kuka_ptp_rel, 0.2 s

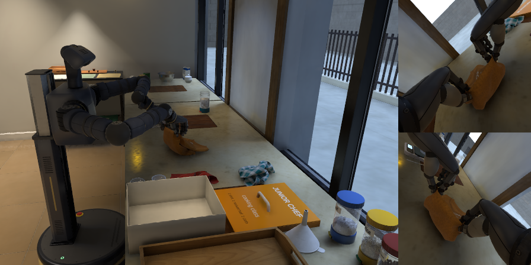R joints 92 48 -90 107 89 -40 4, 555 -73 133, 14 21 -97, 55 80 25, 2, tips 15 36 126, 22 53 126, 4 53 127, -13 47 122, -28 49 110. L joints 98 30 -94 127 44 -90 97, 499 40 133, 25 -2 -97, -97 3 -25, 3, tips 16 -34 126, 22 -51 126, 4 -52 126, -13 -48 121, -28 -49 110. Torso joints 559. Base. Camera 466 -1576 707, 12 93 -35, 99 -13 1

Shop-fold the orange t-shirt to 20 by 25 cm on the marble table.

R: PTP_REL {A1 -1.42, A2 2.95, A3 -0.47, A4 3.86, A5 -2.39, A6 1.45, A7 1.22}
R: GRIP(0.0)
L: PTP_REL {A1 -1.39, A2 -2.38, A3 -1.04, A4 1.98, A5 -2.01, A6 -3.10, A7 3.23}
L: GRIP(0.0)
